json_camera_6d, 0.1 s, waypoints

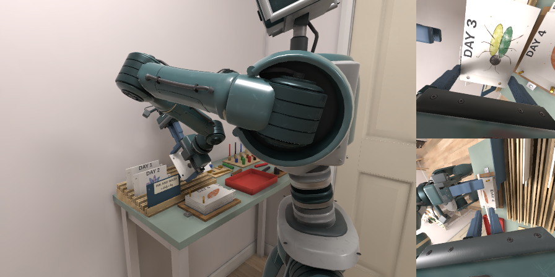R -108 1 953, 44 88 -18, -61 44 66, 17. L -95 96 884, -54 55 64, 50 82 -28, 104. Base. Camera 452, -1 -97 -23
{"right": {"position": [-0.108, 0.001, 0.953], "rotation": [-0.659, 0.178, -0.731, -0.609, 0.443, 0.658], "gripper": 0.017}, "left": {"position": [-0.095, 0.096, 0.884], "rotation": [0.674, -0.167, 0.720, 0.502, 0.818, -0.280], "gripper": 0.104}, "base": [0.000, 0.000, 0.000]}

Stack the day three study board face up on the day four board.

{"right": {"position": [-0.138, 0.014, 0.944], "rotation": [-0.666, 0.184, -0.722, -0.670, 0.278, 0.689], "gripper": 0.017}, "left": {"position": [-0.064, 0.124, 0.876], "rotation": [0.696, -0.205, 0.688, 0.650, 0.588, -0.481], "gripper": 0.096}, "base": [0.000, 0.000, 0.000]}
